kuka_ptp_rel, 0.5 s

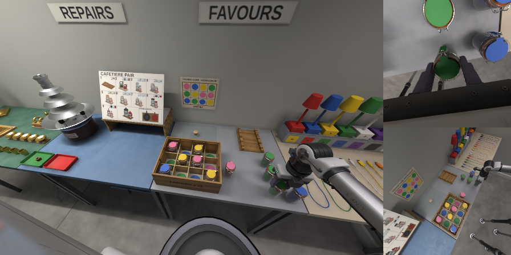R joints 94 94 -94 117 -88 85 13, 594 -258 869, 0 0 -100, 17 -99 0, 49. Torso joints 620. Base. Camera 249 26 1418, 70 23 -67, 31 -95 0

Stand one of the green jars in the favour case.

PTP_REL {A1 -2.01, A2 7.26, A3 10.04, A4 3.00, A5 10.87, A6 4.77, A7 10.33}
GRIP(38.6)
